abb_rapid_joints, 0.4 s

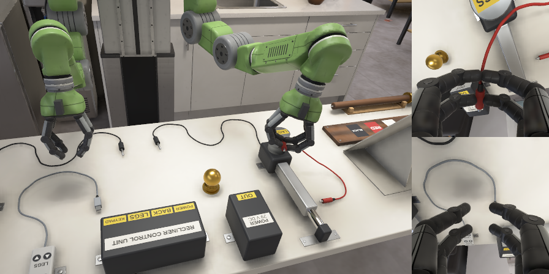R joints -5 -11 32 116 105 165 17, 456 -164 124, 32 3 -95, -5 100 1, 26, tips 18 -21 147, 18 21 146, -18 21 146, -18 -21 146. L joints 25 6 66 47 119 165 -25, 535 345 159, 9 -21 -97, 38 91 -16, 0, tips 18 7 131, 18 -5 131, -18 -11 129, -18 11 129. Torso joints 747. Base. Camera 1061 25 630, -76 18 -62, 18 98 7
T_ROB_R: MoveAbsJ [-5.1,-11.5,32.4,116.0,104.6,165.1,16.7], vmax, fine, tool0;
T_ROB_R: g_MoveTo 25.8;
T_ROB_R: Set_thumb [18.4,-21.2,146.8];
T_ROB_R: Set_index [18.4,20.6,146.4];
T_ROB_R: Set_middle [-18.4,20.6,146.4];
T_ROB_R: Set_ring [-18.4,-20.5,146.4];
T_ROB_L: MoveAbsJ [24.8,6.3,65.7,47.0,119.4,165.2,-24.7], vmax, fine, tool0;
T_ROB_L: g_MoveTo 0.0;
T_ROB_L: Set_thumb [18.4,7.0,131.1];
T_ROB_L: Set_index [18.4,-5.4,130.9];
T_ROB_L: Set_middle [-18.4,-11.1,129.0];
T_ROB_L: Set_ring [-18.4,10.8,129.4];
Set_torso [747.5];
Set_base [0.0,0.0,0.0];

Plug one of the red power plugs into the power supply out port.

T_ROB_R: MoveAbsJ [-5.0,-11.4,32.4,116.0,104.6,165.1,16.6], vmax, fine, tool0;
T_ROB_R: g_MoveTo 26.0;
T_ROB_R: Set_thumb [18.4,-21.0,146.4];
T_ROB_R: Set_index [18.4,20.9,146.5];
T_ROB_R: Set_middle [-18.4,20.9,146.4];
T_ROB_R: Set_ring [-18.4,-20.9,146.5];
T_ROB_L: MoveAbsJ [19.9,10.1,37.3,68.6,130.5,162.1,4.9], vmax, fine, tool0;
T_ROB_L: Set_thumb [18.4,-9.8,117.8];
T_ROB_L: Set_index [18.4,18.7,111.1];
T_ROB_L: Set_middle [-18.4,11.2,113.3];
T_ROB_L: Set_ring [-18.4,-11.8,113.2];
Set_base [0.1,0.0,0.0];
